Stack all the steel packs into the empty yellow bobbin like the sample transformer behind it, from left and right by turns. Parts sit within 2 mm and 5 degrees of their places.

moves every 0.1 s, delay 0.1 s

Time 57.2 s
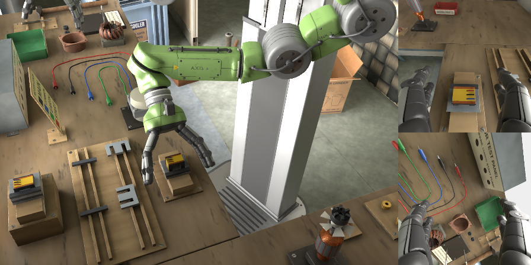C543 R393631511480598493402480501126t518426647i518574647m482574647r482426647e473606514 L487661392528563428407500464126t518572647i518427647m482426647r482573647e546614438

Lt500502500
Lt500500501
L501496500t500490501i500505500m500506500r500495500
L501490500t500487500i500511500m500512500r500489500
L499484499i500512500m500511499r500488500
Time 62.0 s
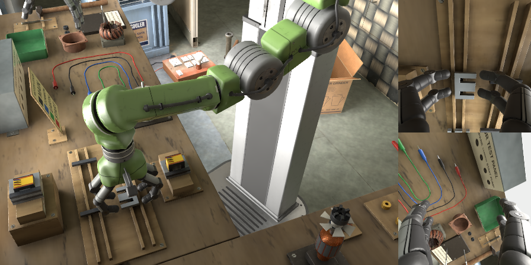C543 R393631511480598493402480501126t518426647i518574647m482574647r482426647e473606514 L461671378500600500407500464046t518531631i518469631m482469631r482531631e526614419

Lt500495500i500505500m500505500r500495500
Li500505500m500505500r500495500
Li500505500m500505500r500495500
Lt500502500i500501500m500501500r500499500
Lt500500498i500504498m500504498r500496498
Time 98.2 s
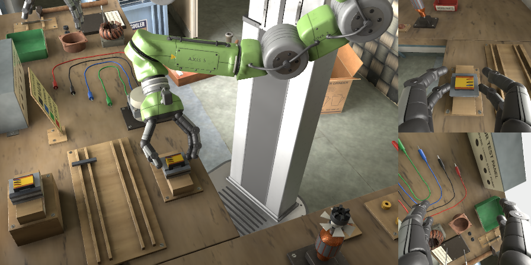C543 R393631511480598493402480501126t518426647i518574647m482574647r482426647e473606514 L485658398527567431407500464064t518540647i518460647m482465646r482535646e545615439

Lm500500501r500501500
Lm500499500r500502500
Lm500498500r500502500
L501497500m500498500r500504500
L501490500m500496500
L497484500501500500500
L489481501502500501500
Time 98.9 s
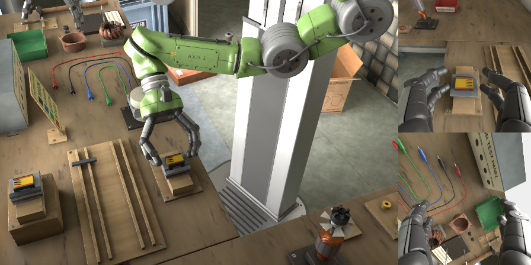C543 R393631511480598493402480501126t518426647i518574647m482574647r482426647e473606514 L485655398527567431407500464064t518540647i518460647m482461646r482540646e545614439

L476483502504500502500
L464491503506501502500
L455498504508502502500
L452500504508502503500
L451499504509501504500
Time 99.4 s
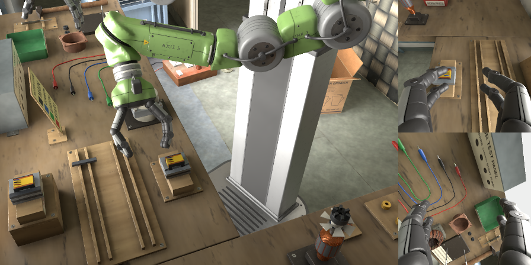C543 R393631511480598493402480501126t518426647i518574647m482574647r482426647e473606514 L467650399524575438406501465064t518540647i518460647m482460646r482540646e531610439

L451499504509502504500
L452499504509502505500
L452500505508502505500
L458503504508502504500
L467508503507502503500
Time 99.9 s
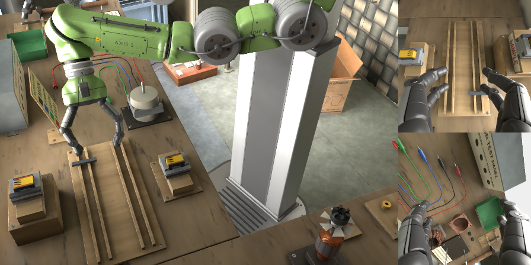C543 R393631511480598493402480501126t518426647i518574647m482574647r482426647e473606514 L440651402518584449405501467065t518540647i518460647m482460646r482540646e508604437

L479513502504501503500
L490516501
L498514500
L501509500
L502505500
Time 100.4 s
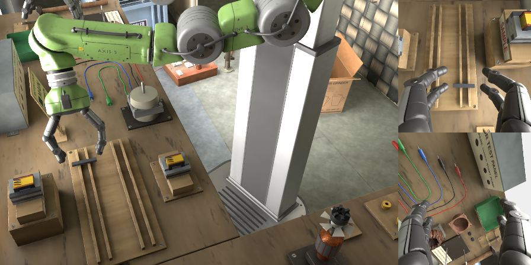C543 R393631511480598493402480501126t518426647i518574647m482574647r482426647e473606514 L432658402516587453405501468065t518540647i518460647m482460646r482540646e499603435

L501502500
hold
hold
hold
L502505500
L502511500
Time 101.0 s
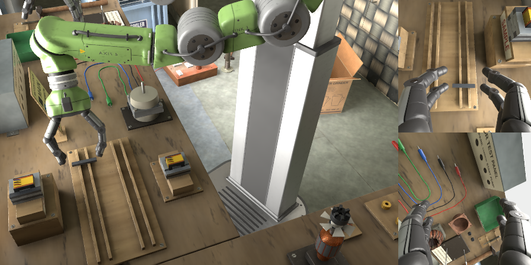C543 R393631511480598493402480501126t518426647i518574647m482574647r482426647e473606514 L432659402516587453405500469065t518540647i518460647m482460646r482540646e499604435

L502514500
L501515500
L501512500
L501507501
hold
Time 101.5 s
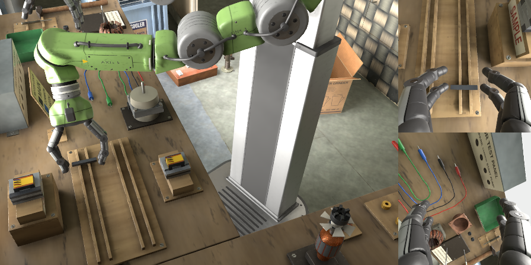C543 R393631511480598493402480501126t518426647i518574647m482574647r482426647e473606514 L432666402516587453405500468065t518540647i518460647m482460646r482540646e499606436

L502500500
hold
hold
Lt500497500i500503500m500503501r500497501
Lt500495500i500505500m500505501r500495501
Lt500495500m500505500r500495500
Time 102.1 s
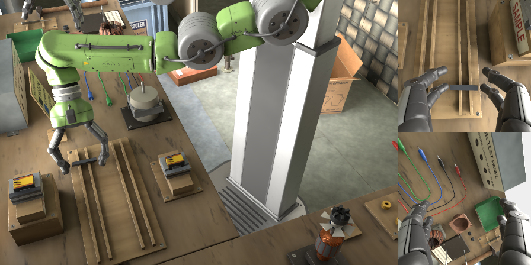C543 R393631511480598493402480501126t518426647i518574647m482574647r482426647e473606514 L432667402516587453405500469064t518540647i518460647m482460646r482540646e499607436

Li500504499
Lt500491498i500513497m500513497r500487497
Lt500485497i500521495m500521495r500479495
Lt500501500i500499501m500501500r500499500
hold
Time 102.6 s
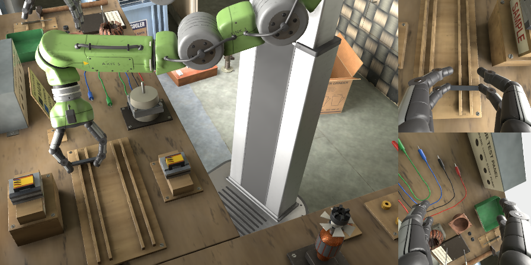C543 R393631511480598493402480501126t518426647i518574647m482574647r482426647e473606514 L432667402516587453405500469037t518527645i518475644m482466646r482534646e499607436

L501498500
L501492500
L502485500i500498500m500502500r500498500
L503475499
L505467499m500503501r500497501
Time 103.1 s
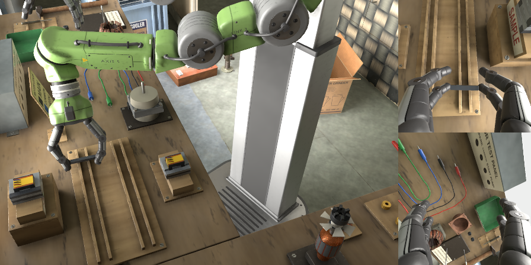C543 R393631511480598493402480501126t518426647i518574647m482574647r482426647e473606514 L432664402515587453405500469051t518534646i518467647m482465647r482535646e499606436

L515467495m500503500
L528475491
L541486487500499499500m500504499r500496499
L549495485500498499500
L553499483
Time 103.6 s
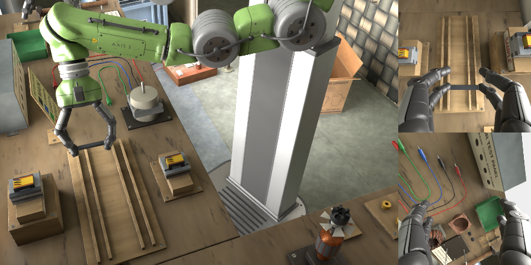C543 R393631511480598493402480501126t518426647i518574647m482574647r482426647e473606514 L442650399515587454405500469052t518534646i518466647m482465647r482535648e509605435

L553500483r500496499
L553501483500498499500
L553501483m500504499r500495499
L552501483m500505499
L550501484499498499500
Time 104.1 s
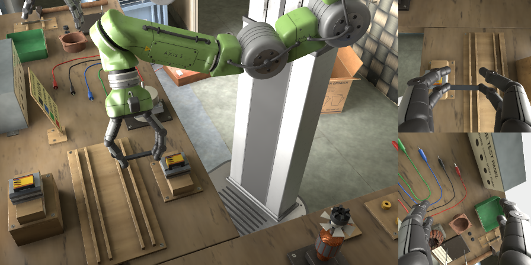C543 R393631511480598493402480501126t518426647i518574647m482574647r482426647e473606514 L470650391516588454406499466052t518534646i518466647m482465647r482535647e534612434

L543505488
L534510493r500495499
L520515498
L508516502m500506499
L502513503
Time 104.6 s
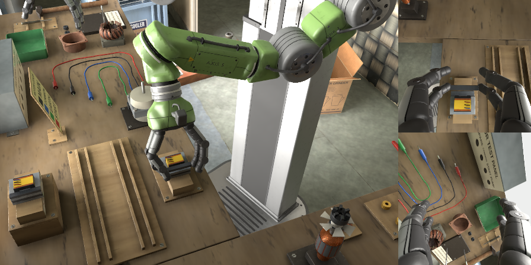C543 R393631511480598493402480501126t518426647i518574647m482574647r482426647e473606514 L489654386517587454406500465052t518534646i518466647m482465647r482535647e551615436

L500508502r500494499
hold
L502501501
Lm500506500
hold
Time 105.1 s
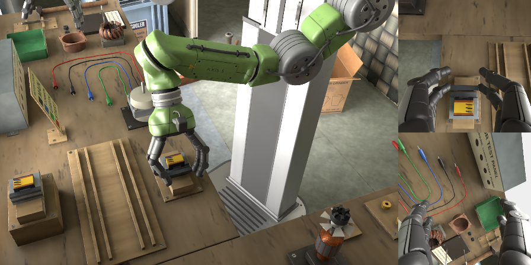C543 R393631511480598493402480501126t518426647i518574647m482574647r482426647e473606514 L489658387517587454406500465052t518534646i518466647m482465646r482535646e551617437

Lm500507500
L500499501m500507499
L499500504
L499501508r500493500
L499501509
